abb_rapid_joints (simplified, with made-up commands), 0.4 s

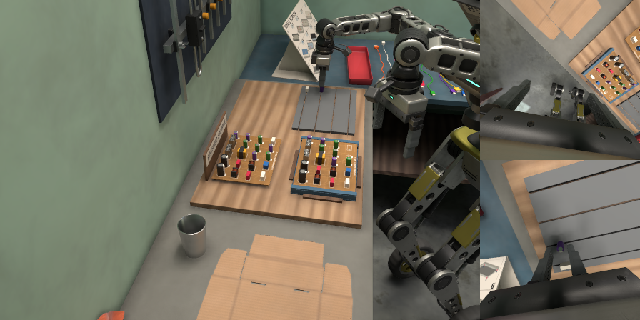R joints 107 106 -106 106 -94 92 32, 278 -532 73, 0 0 -100, 52 85 0, 29. L joints 134 28 -119 71 -52 98 -144, 490 191 326, 0 0 -100, 0 -100 0, 110. Torso joints 343. Base. Camera 1054 882 905, -23 -76 -60, -95 32 -3
T_ROB_R: MoveAbsJ [107.5,106.1,-106.0,105.7,-94.4,92.3,31.6], v10, fine, tool0;
T_ROB_R: g_MoveTo 29.4;
T_ROB_L: MoveAbsJ [134.3,27.5,-118.8,70.6,-52.3,98.5,-144.1], v10, fine, tool0;
T_ROB_L: g_MoveTo 110.0;
Set_torso [343.2];
Set_base [0.0,0.0,0.0];

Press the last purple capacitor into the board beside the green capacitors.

T_ROB_R: MoveAbsJ [105.5,105.8,-108.6,105.4,-95.1,87.8,31.7], v60, fine, tool0;
